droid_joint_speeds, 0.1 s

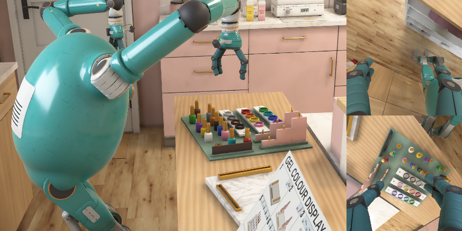R joints -28 147 64 93 126 -84 -68, 478 -218 254, 0 0 -100, -38 93 0, 86, tips 0 -52 146, 12 51 147, -12 51 147. L joints 121 125 -74 143 -60 95 -44, 265 349 218, 0 0 -100, 0 -100 0, 126, tips 0 75 145, 12 -74 147, -12 -74 147. Torso joints 414. Base. Camera -433 -1746 750, 39 86 -34, 91 -42 -4

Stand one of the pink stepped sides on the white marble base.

[-0.03, 0.00, -0.02, -0.07, 0.00, 0.00, -0.03, 0.32, 0.000, 0.021, 0.000, 0.000, -0.012, 0.000, 0.000, -0.012, 0.000, -0.01, -0.03, 0.00, -0.01, -0.01, 0.00, 0.02, 0.00, 0.000, 0.000, 0.000, 0.000, 0.000, 0.000, 0.000, 0.000, 0.000, 0.000, 0.000, 0.000, 0.00]
